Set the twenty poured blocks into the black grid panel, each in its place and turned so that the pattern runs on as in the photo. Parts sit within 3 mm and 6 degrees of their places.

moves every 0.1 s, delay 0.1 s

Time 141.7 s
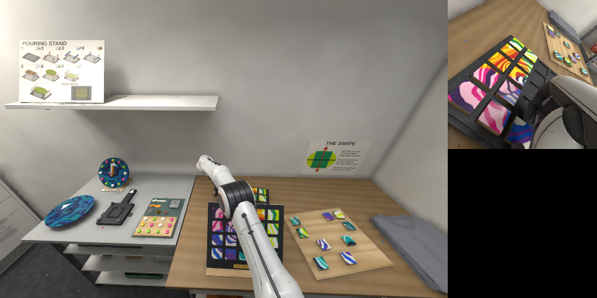C530 R502691421492600496597507478026t523533655i523600657m509561599r486558586l469556578e510592334

R504487498500499500500l501499505
R510482495500496499500m500501502r500500503
R519480491500491499500m500500501r500500503l501500502
R529481487500485500500r500500503
R538483484500480500500
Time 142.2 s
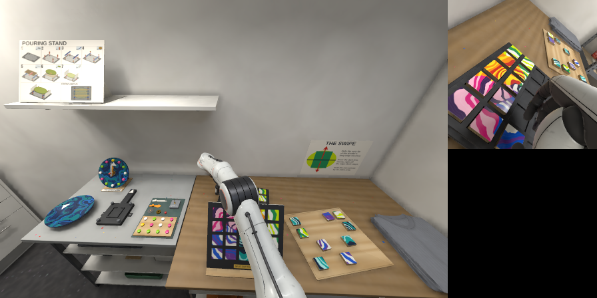C530 R508683418493600496599507488027t523533655i523600657m509562605r486558591l470555584e515577328

R544483482501477499500r500499502
R548482480501475498500
R550480480501474498500
R550479482501474499500
R549478482501473499500
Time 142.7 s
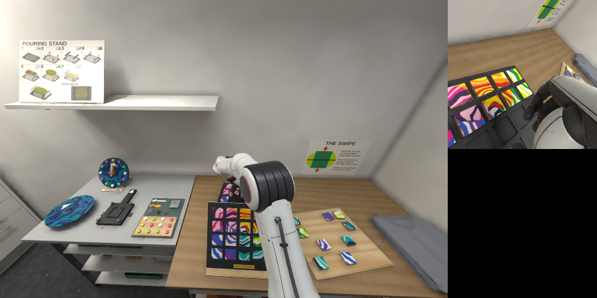C530 R530675410495600494596506529027t523533655i523600657m509562605r486557593l470555585e526557313

R550478482501473498500
R551478481502473498500
R550479482502474499500
R547482482501476499500
R542486483501479500500
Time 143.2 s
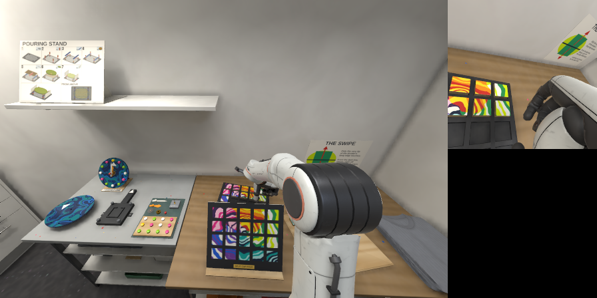C530 R556664400499600495569504572027t523533655i523600657m509562605r486557593l470555585e540542290

R534490484501483500500
R528493486501487499500
R523496488501489499500
R522497489501489500500
R521498488501490500500
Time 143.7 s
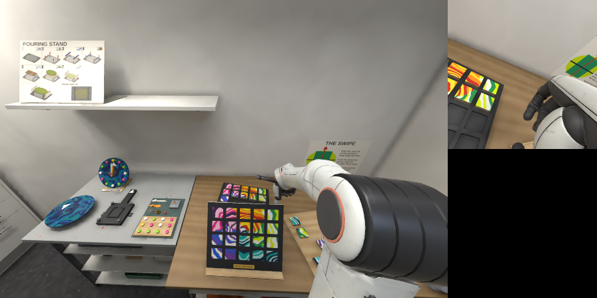C530 R574660393501600496543503590027t523533655i523600657m509562605r486557594l470555585e545539279

R520499488500491500500
R519500488500492500500
R519502488500492500500
R519504486500492500500
R519505485501492500500
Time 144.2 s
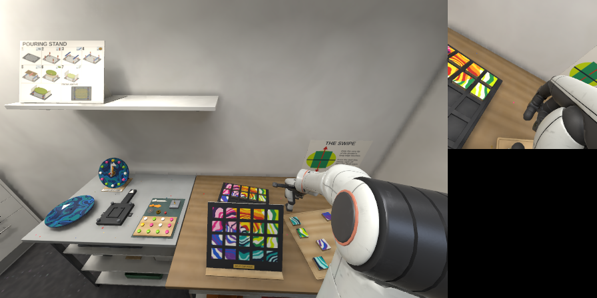C530 R585660387501600497526503596027t523533655i523600657m509562605r486557594l470555585e548538276

R519505485501491500500
R521507483500491500500
R524510480500490500500
R524512479500490500500
R528515475501490500500
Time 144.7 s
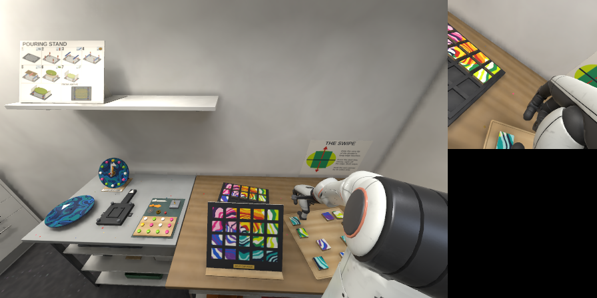C530 R596664378501600498510502600027t523533655i523600657m509562605r486557594l470555585e552539276

R532521470501488500500
R535527466500487500500
R535532465500488500500
R531534467500490500500
R526533471500491500500
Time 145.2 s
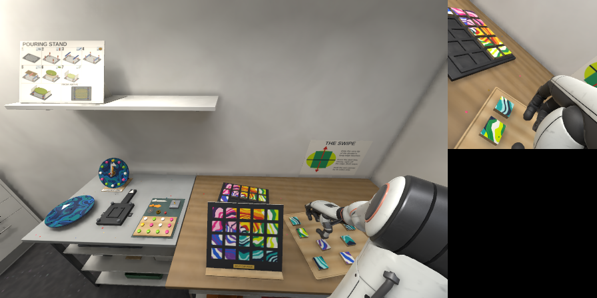C530 R615679361500600501486499599027t523533655i523600657m509562605r486557594l470555585e569544281

R520526479499493500500
R513519486499496500500
R506511493500498499500
R501504497
hold
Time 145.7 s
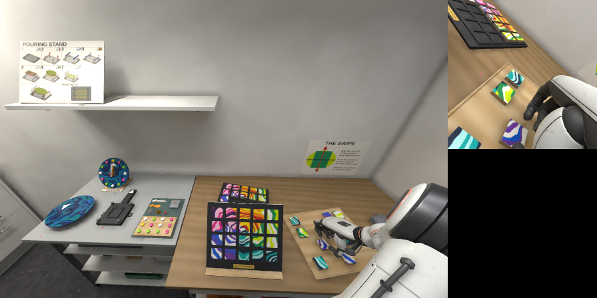C530 R622690353499600501477499597027t523533655i523600657m509562605r486557594l470555585e578549283

R499499500499500500500
hold
hold
hold
R499503499
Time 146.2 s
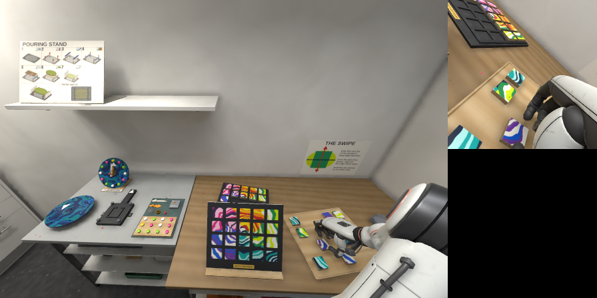C530 R623690353500600500477500597027t523533655i523600657m509562605r486557594l470555585e578549283

R498508498
R498509499
R499506500
R500503500
R500502499t500505500i500497500
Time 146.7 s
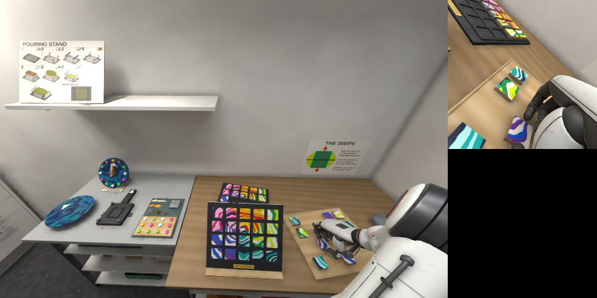C530 R622693352499600500477500597027t523533655i523600657m509562605r486557594l470555585e580550284

Rt501507500i501495500
Ri501495500
Rt500499499i500499499
Rt500503498i500496498m500500498r500500499l500501498
Rm500500496r500501496l500501497
R499498500t500505499m500500495r500500496l501500496
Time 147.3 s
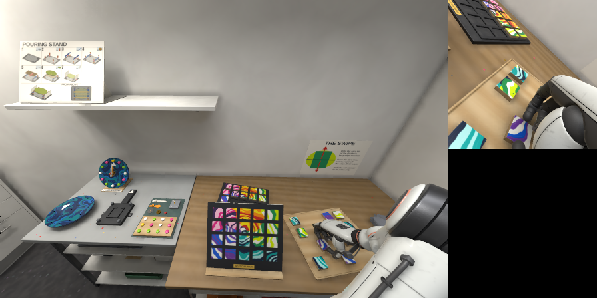C530 R622694352500600500477500597022t524536655i524597656m509562604r486557593l470556584e580550285

R499494500i501495499m500500495r500500496l501501496
R499489500t501506498m500500496r500500496l501501496
R495483504500501499500t501507498i501493498m500500496r500501496l500501497
R490477509500504500500t501508497m500500496r500501496l500501497
R484471517500507500500
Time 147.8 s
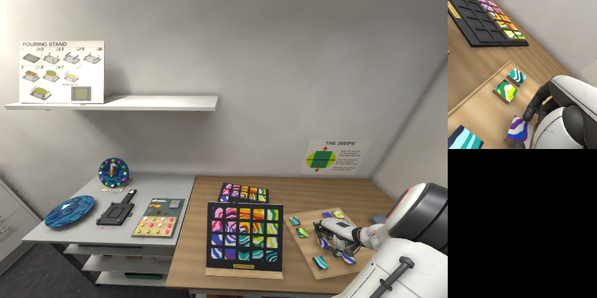C530 R621690353500600500477500597022t524536655i524597657m509562597r486558586l470557578e577548283

R478466524500509500500t500509497i501491497m500501497r500501497l500501497
R471463530499511500500
R468463532499513500500t501510497i502490496m500501497r500501497l500501497
R468469532500514500500
R470476530500513500500m500501497r499502498
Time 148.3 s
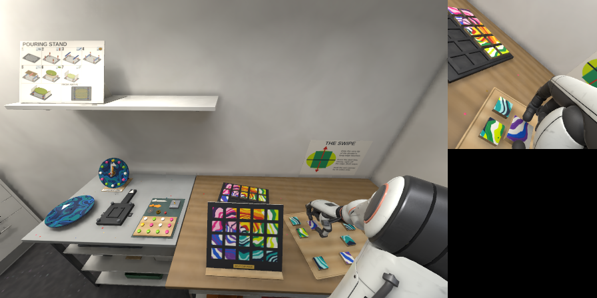C530 R609672366500600499496501600022t524536655i524597657m509563592r486559582l469559574e560541278

R473482526500512500500
R478487520500511500500
R480490517500510500500
R480490517501510500500
R481491515501509500500
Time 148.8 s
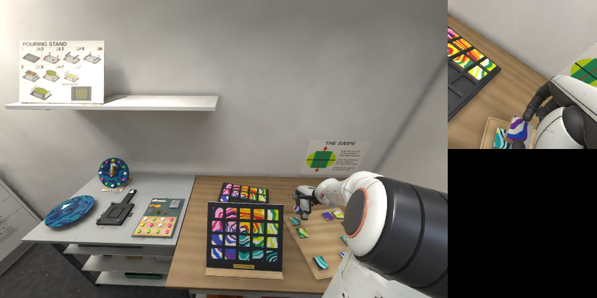C530 R596663379501600497518503598023t524536655i524597657m509564589r485560580l469559573e551538275

R481494513500509501500
R482496513500509501500
R483497512500509500500
R482498511500509500500
R483499510500509500500
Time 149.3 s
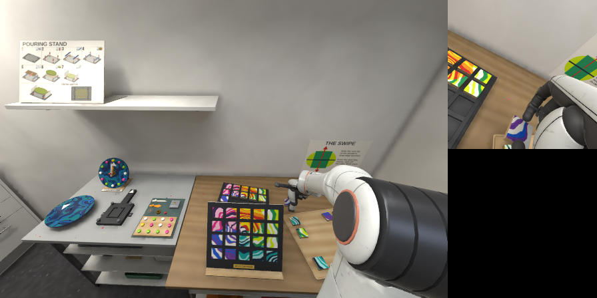C530 R586660387500600497535503594023t524536655i524597657m509564589r485560580l469559573e547538276

R482499510500510501500
R480501510500511501500
R477503511500513500500
R476504512500514500500
R474505512499515500500
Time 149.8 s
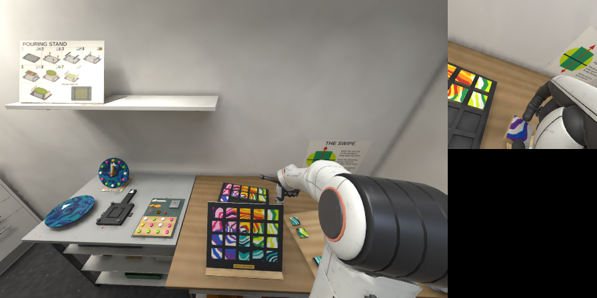C530 R575661393499600496553504585023t524536655i524597657m509564589r485560580l469559573e545539280

R465510515499520500500
R457516517499525500500
R451520518499528501500
R450521517500530501500
R451521517499530501500
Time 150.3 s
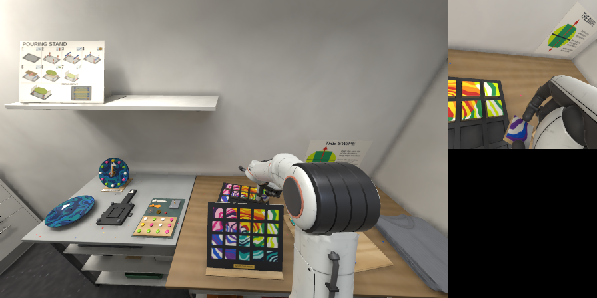C530 R555667401497600496583504556023t524536655i524597657m509564589r485560580l469559573e538544295

R451521517499529502500
R450520518499528502500
R451518518499528502500
R457519516499525502500
R465520514499520502500
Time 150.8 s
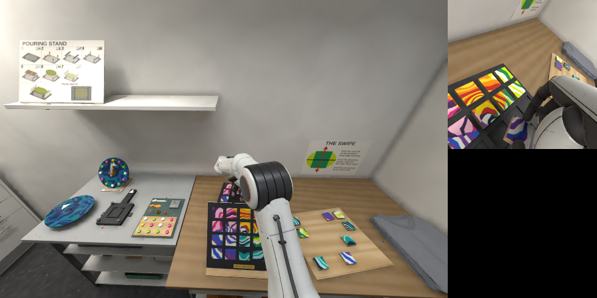C530 R528678412495600498600505502023t524536655i524597657m509564589r485560580l469559573e523563319

R476517511500514502500
R486511507500509502500
R495504503
hold
hold
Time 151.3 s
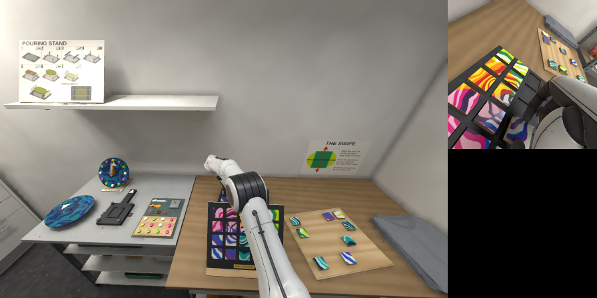C530 R515686417494600499597506478023t524536655i524597657m509564589r485560580l469559573e516579330

R501499499
R501499499501500501500
hold
R501501499500500500500
R501506498499501500500
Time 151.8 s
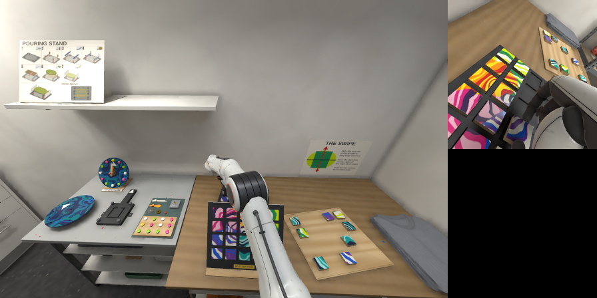C530 R515686417492600500597507478023t524536655i524597657m509564589r485560580l469559573e517578329

R501509498
R501507498
R501504499
R501502499
R503500500
